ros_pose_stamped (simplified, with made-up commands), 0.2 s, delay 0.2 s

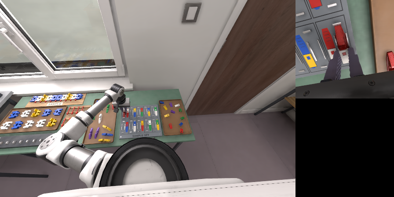R 672 147 30, 0 0 -100, 0 100 0, 16. Base. Camera 245 -5 720, 61 -4 -79, -6 -100 0
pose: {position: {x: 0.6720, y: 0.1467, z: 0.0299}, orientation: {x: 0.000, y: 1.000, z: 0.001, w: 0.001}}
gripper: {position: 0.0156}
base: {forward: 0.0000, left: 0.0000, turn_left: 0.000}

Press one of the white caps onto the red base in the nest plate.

pose: {position: {x: 0.6717, y: 0.1463, z: 0.0340}, orientation: {x: 0.000, y: 1.000, z: 0.000, w: 0.000}}
gripper: {position: 0.0000}
